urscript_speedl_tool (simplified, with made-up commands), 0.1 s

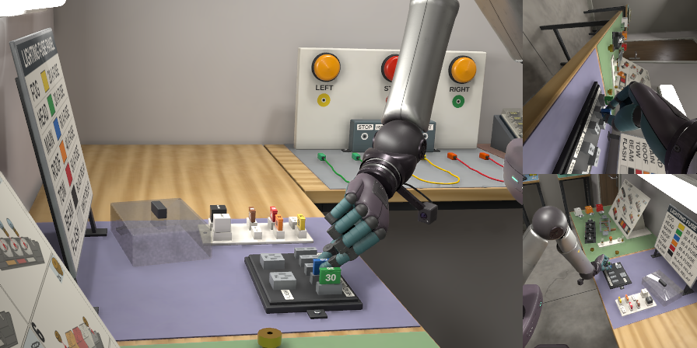R 98 337 915, -72 66 -22, 19 -12 -98, 0, tips 14 40 124, 16 57 126, 7 45 63, -10 43 56, -22 42 51. Camera 1231, 1 23 97, 100 -3 0

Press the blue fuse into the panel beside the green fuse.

speedl(in_tool([0.000, 0.000, 0.000, 0.00, 0.00, 0.00]), a=5)
rq_move(253)
set_thumb([0.001, -0.023, 0.003])
set_index([-0.003, 0.024, 0.002])
set_middle([0.000, 0.000, 0.000])
set_ring([0.000, 0.000, 0.000])
set_little([0.000, 0.000, 0.000])
